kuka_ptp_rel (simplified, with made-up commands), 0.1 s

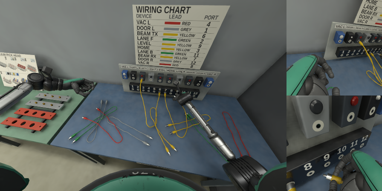R joints 16 23 -22 92 -7 -66 99, 575 -246 61, 46 30 -84, 49 -87 -4, 2, tips 17 34 106, 19 56 108, 7 45 63, -10 42 56, -22 42 51. L joints 25 64 -24 86 117 -61 -2, 482 290 216, -22 -73 -65, -97 24 5, 11, tips 17 -28 106, 17 -66 108, 6 -43 74, -10 -40 66, -22 -39 60. Torso joints 385. Base. Head 0 45. Camera 89 0 595, 70 0 -72, 0 -100 0

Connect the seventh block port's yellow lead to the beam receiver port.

R: PTP_REL {A1 0.69, A2 -1.27, A3 1.83, A4 1.72, A5 -0.12, A6 -5.48, A7 1.86}
R: GRIP(0.0)
L: PTP_REL {A1 0.05, A2 -0.04, A3 -0.03, A4 -0.02, A5 -0.05, A6 -0.01, A7 0.03}
L: GRIP(11.4)
